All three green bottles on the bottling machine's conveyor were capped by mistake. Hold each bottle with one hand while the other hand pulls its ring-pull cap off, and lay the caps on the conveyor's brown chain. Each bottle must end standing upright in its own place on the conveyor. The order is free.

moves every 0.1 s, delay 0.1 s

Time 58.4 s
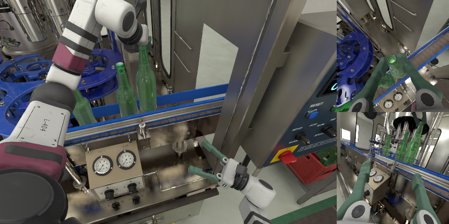C543 R523626333415480549549500587100e557610255 L479565399512564576599499485024e435566328 E529543

L501525497
L501522496
L500515496
L500507495
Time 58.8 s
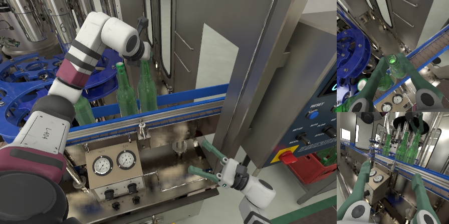C543 R523626333415480549549500587100e557610254 L479576399512564576599499485024e433573325 E529543

L500501495
hold
hold
hold
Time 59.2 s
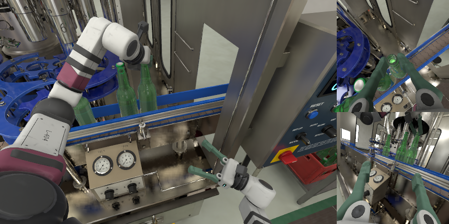C543 R523626333415480549549500587100e557610255 L479578398512564576599499485024e432575325 E529543

hold
R501500498 L501496496
R501500497 L501495496
hold
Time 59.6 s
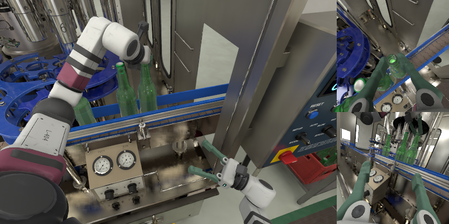C543 R523626333415480549549500587100e557610255 L479578398512564576599499485024e432575325 E529543

hold
L500496496
hold
L500498496
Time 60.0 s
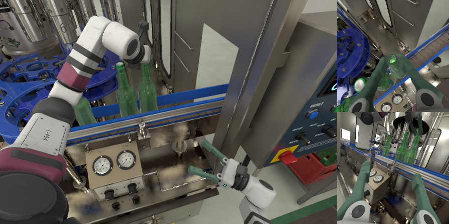C543 R523626333415480549549500587100e556611254 L479578398512564576599499485024e432575325 E529543

L500500496
L500502496
L501502496
L501502497
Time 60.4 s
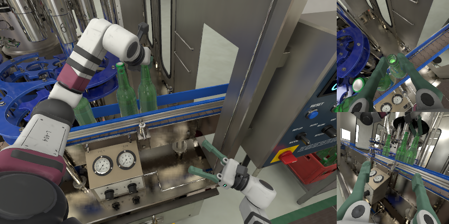C543 R523626333415480549549500587100e557611254 L479579398512564576599499485024e432576325 E529543

L500504497
L500497497
hold
hold
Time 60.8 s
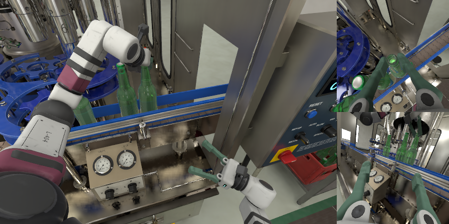C543 R523626333415480549549500587100e557611255 L479579398512564576599499485024e432576325 E529543

hold
hold
hold
R503506498499501498500 L501500498500500500528
